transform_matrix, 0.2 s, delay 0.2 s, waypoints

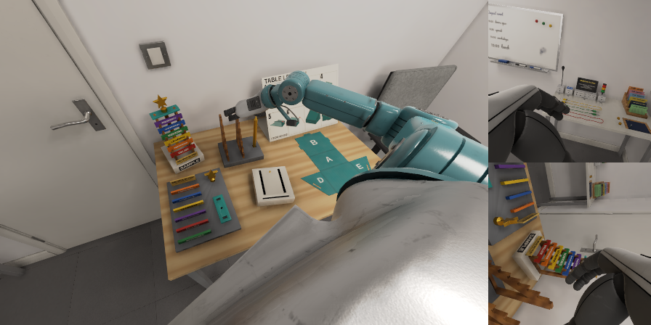R 501 -410 1075, 63 -30 -71, 42 91 -1, 69, tips 15 5 124, 21 88 126, 4 89 125. L 381 484 1344, 75 14 -64, 15 -99 -4, 96, tips 15 12 123, 21 -106 124, 4 -106 125. Base. Head -42 51. Camera 90 -51 1479, 47 -42 -77, -67 -75 0
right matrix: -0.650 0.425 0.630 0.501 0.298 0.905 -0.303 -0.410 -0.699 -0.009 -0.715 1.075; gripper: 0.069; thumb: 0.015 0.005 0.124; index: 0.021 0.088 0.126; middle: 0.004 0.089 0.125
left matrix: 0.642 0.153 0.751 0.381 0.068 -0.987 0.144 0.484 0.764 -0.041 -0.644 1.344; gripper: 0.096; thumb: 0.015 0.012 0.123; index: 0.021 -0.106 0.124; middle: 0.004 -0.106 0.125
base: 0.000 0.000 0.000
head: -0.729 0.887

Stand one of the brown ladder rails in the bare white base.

right matrix: -0.654 0.425 0.626 0.514 0.302 0.905 -0.300 -0.418 -0.694 -0.007 -0.720 1.045; gripper: 0.035; thumb: 0.015 0.022 0.124; index: 0.021 0.069 0.126; middle: 0.004 0.070 0.125
left matrix: 0.644 0.153 0.750 0.381 0.068 -0.987 0.144 0.484 0.762 -0.042 -0.646 1.344
base: 0.000 -0.001 0.000
